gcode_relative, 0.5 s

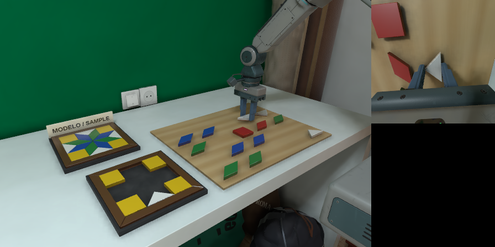R 626 -92 30, -1 0 -100, 100 0 -1, 34. Base. Camera 14 617 418, 75 -52 -42, -57 -82 0

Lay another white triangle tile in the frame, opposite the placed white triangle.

G91 G1 X-8.7 Y84.7 Z25.6 A0.0 B0.0 C0.0 S31.2
